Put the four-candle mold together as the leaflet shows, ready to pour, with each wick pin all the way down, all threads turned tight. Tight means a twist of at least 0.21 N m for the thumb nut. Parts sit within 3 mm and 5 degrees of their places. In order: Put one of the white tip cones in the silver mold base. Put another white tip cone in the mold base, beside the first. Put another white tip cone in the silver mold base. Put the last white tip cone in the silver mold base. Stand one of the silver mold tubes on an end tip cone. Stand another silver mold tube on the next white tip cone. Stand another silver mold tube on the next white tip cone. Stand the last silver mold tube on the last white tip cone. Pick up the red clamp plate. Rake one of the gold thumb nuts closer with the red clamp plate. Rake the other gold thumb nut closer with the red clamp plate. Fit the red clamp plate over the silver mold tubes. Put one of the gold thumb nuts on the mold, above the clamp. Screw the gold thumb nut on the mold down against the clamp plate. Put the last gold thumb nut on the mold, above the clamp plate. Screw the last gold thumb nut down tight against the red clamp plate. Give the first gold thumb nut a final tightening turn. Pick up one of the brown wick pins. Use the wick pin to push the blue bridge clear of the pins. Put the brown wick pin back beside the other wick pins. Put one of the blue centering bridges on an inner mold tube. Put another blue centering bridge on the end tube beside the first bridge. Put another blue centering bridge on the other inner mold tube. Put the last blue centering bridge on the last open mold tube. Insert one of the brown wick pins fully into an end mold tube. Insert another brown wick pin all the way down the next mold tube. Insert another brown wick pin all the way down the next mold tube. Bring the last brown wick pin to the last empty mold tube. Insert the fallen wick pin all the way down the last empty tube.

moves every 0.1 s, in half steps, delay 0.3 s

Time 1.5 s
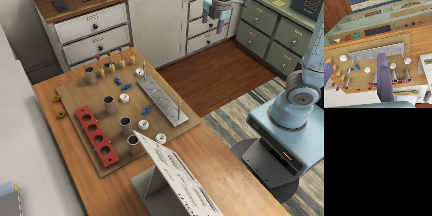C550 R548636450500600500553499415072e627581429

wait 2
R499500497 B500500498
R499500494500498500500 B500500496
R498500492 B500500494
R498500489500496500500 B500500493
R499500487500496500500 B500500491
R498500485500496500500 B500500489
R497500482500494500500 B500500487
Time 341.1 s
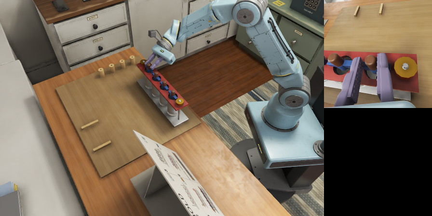C550 R481677454436535432427500568022e573614454

R534420536500500500540
R540430542500500500531
R535448534
R523468520
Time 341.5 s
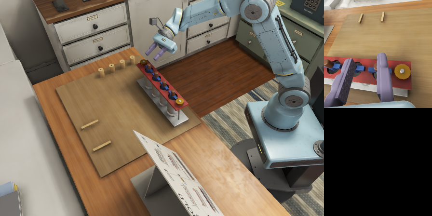C550 R484663456436535432427500568041e580609453

R508486510
hold
hold
hold
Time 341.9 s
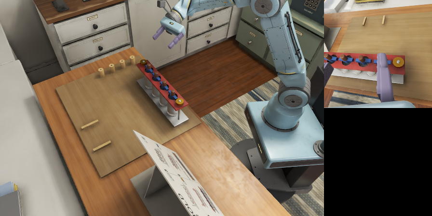C550 R491651463436535432427500568072e587605454

hold
hold
hold
hold
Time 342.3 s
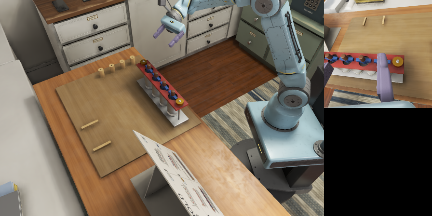C550 R491650464436535432427500568072e587605454

hold
hold
hold
hold
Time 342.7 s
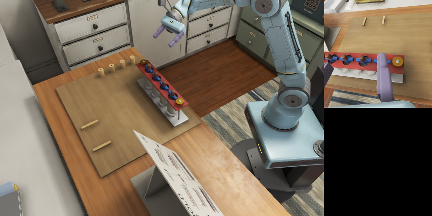C550 R491651464436535432427500568072e587605454

done
